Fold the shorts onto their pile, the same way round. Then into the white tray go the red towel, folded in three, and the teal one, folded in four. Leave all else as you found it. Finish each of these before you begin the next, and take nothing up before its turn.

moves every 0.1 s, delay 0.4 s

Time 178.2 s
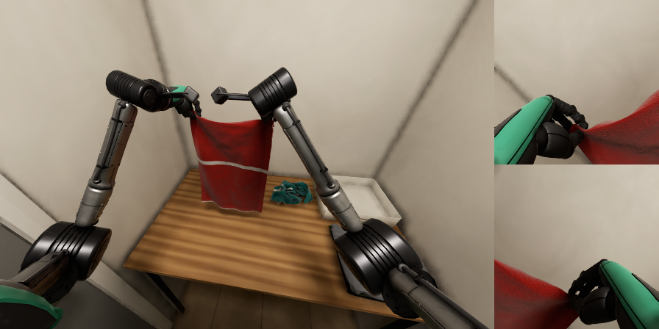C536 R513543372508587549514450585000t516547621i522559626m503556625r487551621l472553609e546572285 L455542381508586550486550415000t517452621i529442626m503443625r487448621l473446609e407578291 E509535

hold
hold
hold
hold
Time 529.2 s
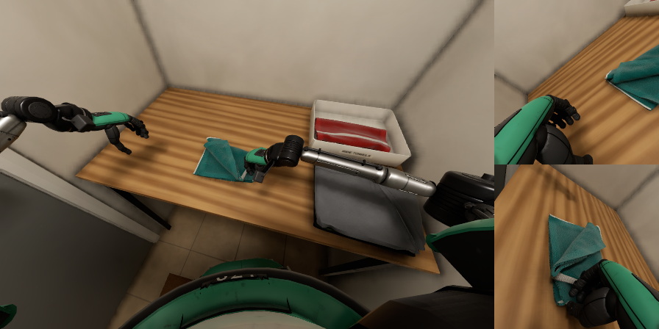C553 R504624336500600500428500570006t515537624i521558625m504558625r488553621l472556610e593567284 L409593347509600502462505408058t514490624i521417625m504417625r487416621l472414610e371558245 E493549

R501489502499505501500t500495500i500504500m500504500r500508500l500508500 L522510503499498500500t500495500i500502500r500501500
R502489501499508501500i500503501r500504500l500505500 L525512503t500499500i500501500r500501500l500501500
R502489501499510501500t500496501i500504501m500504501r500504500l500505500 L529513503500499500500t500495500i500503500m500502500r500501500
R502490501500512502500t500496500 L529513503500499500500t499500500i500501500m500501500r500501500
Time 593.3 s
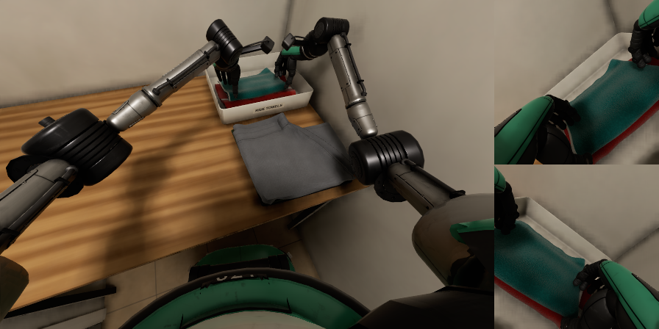C559 R533588399491600504464493593052t515513625i521581625m504581625r487581621l473583609e566566298 L490588385506600508516507402053t515487624i521420626m504419625r488419622l473417609e434552292 E493549

L500502499
R500501499
hold
hold
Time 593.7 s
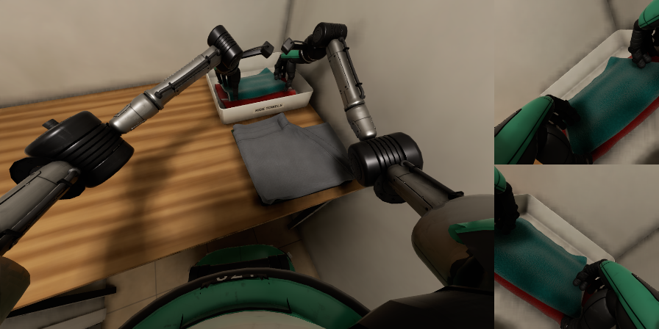C559 R533590399491600504464493593052t515513625i521581625m504581625r487581621l473583609e566567297 L490590385506600508516507402053t515487624i521420626m504419625r488419622l473417609e435553292 E493549

R500499500
hold
R500500500 L500500500
R500501500 L500501500
hold
R500501500 L500501500
R500502499 L500501500
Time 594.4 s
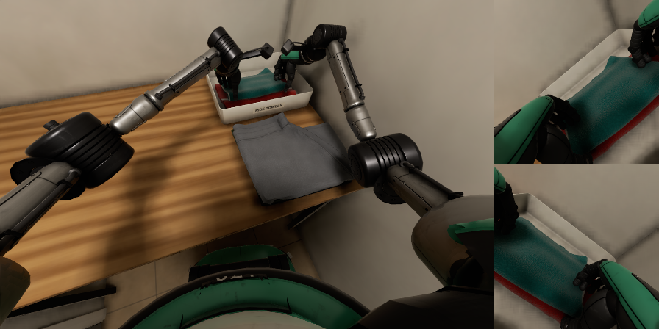C559 R533591399491600504464493593052t515513625i521581625m504581625r487581621l473583609e566567297 L490590385506600508516507402053t515487624i521420626m504419625r488419622l473417609e435553292 E493549

L500502500
R500501500
R500501500 L500501499
R500502500 L500501499
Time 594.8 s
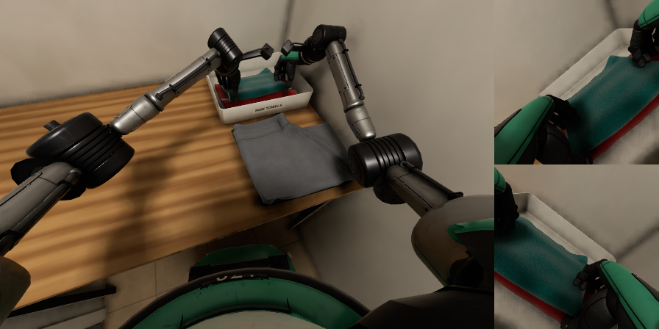C559 R533591400491600504464493593052t515513625i521581625m504581625r487581621l473583609e566567297 L490591385506600508516507402053t515487624i521420626m504419625r488419622l473417609e435554292 E493549

L500501500
L500501500
hold
hold
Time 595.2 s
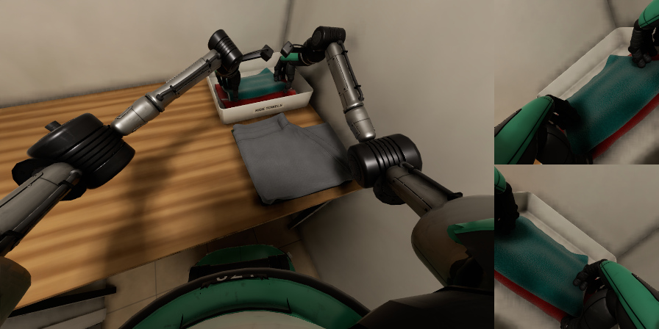C559 R533592399491600504464493593052t515513625i521581625m504581625r487581621l473583609e566567297 L490592385506599508516507402053t515487624i521420626m504419625r488419622l473417609e435554292 E493549

hold
R499501499498500500500 L500500500498500500500
R499501500496500499500 L500501500496500499500
R500501500496499499500 L500501501497500499500
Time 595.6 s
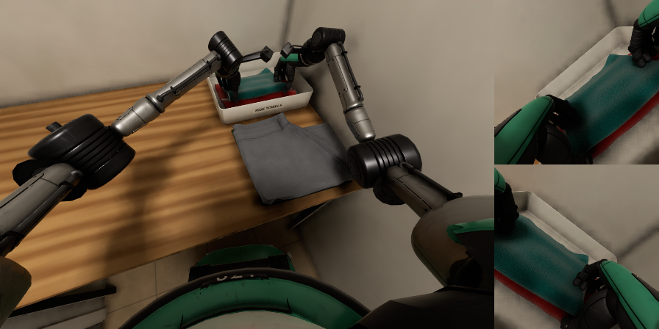C559 R533592399491600504464493593052t515513625i521581625m504581625r487581621l473583609e566567296 L490592385506600508516507402053t515487624i521420626m504419625r488419622l473417609e435554292 E493549

R500500500497499499500 L500501500498500500500
L500500500
L500499500499500500500
hold
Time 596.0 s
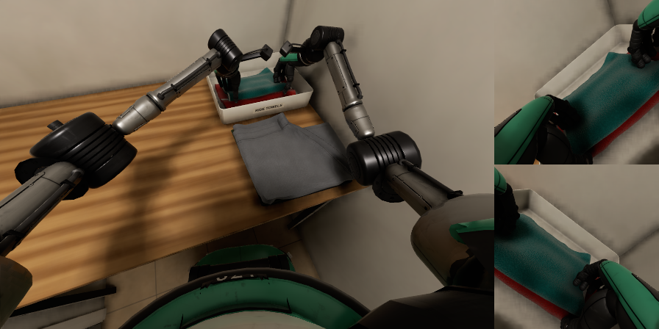C559 R533593399492600501464497593052t515513625i521581625m504581625r487581621l473583609e565566297 L490593385507600505516503401053t515487624i521420626m504419625r488419622l473417609e436554292 E493549

Rt500501500i500499500r500498500l500498500 Lt500499500i500501500r500502500l500502500
R500500499r500499500l500499500 Lm500501500r500501500l500501500
Rr500498500l500499500 Lm499500500r500502500l500501500
Rt500505500i500497500m500498500r500495500l500495500 L500500499t500495500i500503500m500502500r500505500l500505500
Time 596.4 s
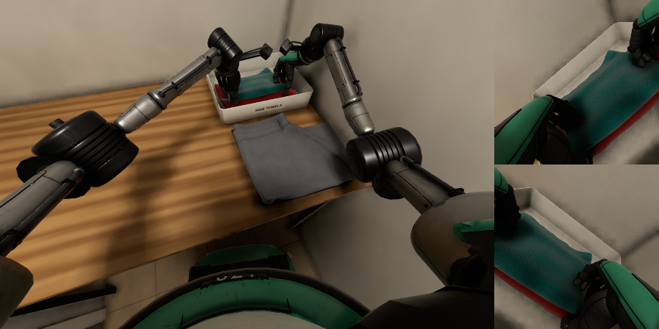C559 R533593399493600499463499593052t515513625i521581625m504581625r487581621l473583609e564565298 L490593385506600503516502401053t515487624i521420626m504419625r488419622l473417609e437553292 E493549

R501500499t500502500i500498500m500497500r500498500l500499500 Lt500498500i500502500m500503500r500501500l500501500
Rt500504500i500497500m500498500r500496500l500496500 L500500499t500496500i500503500m500502500r500505500l500505500
R501500498t500501500m500498500r500499500l500499500 Lt500499500m500502500r500501500l500501500
Rt500504500i500498500r500496500l500496500 L501499498t500497500i500503500r500504500l500504500
R500499498t500510498i500495499m500497499r500496500l500496500 Lt500490498i500506499m500504499r500504500l500504500
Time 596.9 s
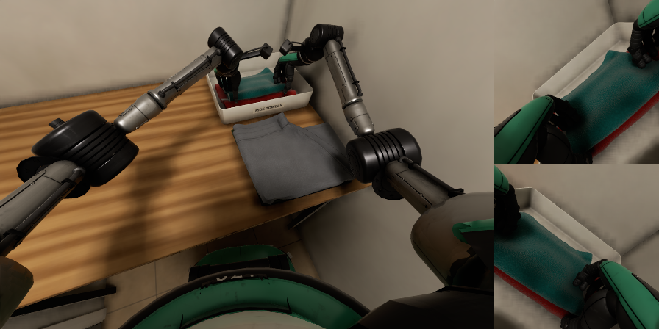C559 R533593399493600499463499593050t515515625i521580625m504580625r487578622l473580609e565565298 L490593385507600503516502401050t515485624i521421626m504420625r488422622l473420609e437553292 E493549

R500499498t500502500i500497500m500496500r500499500l500499500 L501500498t501480496i500511498m500506499
R501500498t500510498i500494499m500496499r500497500l500497500 L500500498t502471491i500516496m500510498r500504500l500503500
R501500498t502523493i500487497m500493498 L500500497t503469488i499518495m500511497r500504500l500504500
R501500497t504537485i500479494m500489497r500496500l500496500 L501500497t502481493m500509498r500506500l500506500
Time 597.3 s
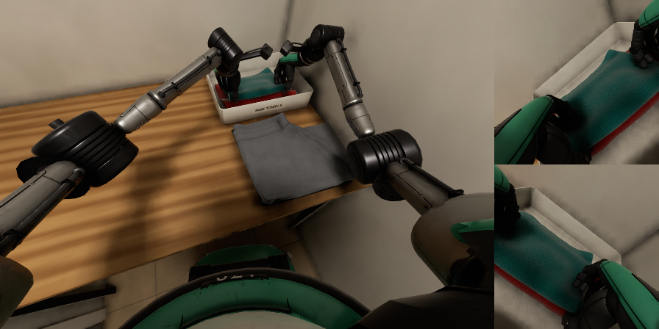C559 R534593398493600499463499593044t515518625i521577625m504578625r487575622l473577609e565565298 L490593384506600503516502401044t515482624i521424626m504422625r488425622l472423609e437553292 E493549

Rt503530487i499482495m500490498r500496500l500496500 L501499497t501490497i500510498r500505500l500506500
R501499497t502519491i499485496m500492499r500495500l500495500 L501499497t501488495i500512497m500506499r500505500l500505500
R501499497t502518491i499483496m500492499r500495500l500495500 L500500497t501489496i500513497m500506500r500504500l500504500
R501500497t502517492r500496500l500496500 L500500497t501491497i499511498m500505500r500504500l500503500
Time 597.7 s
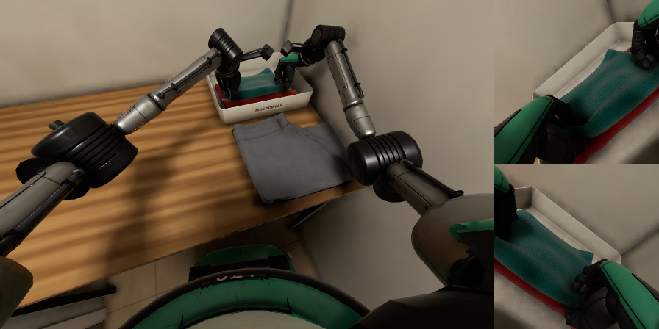C559 R534593398493600499463499593023t516533622i521569624m504572624r487571622l473573609e566566297 L490593384507600503516502401008t517458619i521437623m504432623r488431622l472428609e436554292 E493549

Rt501514494i500485496r500496500l500496500 Lt500493498i499510498r500504500l500503500
Rt501509497i500488497m500494499r500496500l500496500 Lt499496499i500508498r500504500l500503500
Rt500504499i500491498m500495499 Lt499499501i500506499m500502500l500503500
Rt499500501i500493499m500496500r500498500l500498500 Lt499502501i500504499
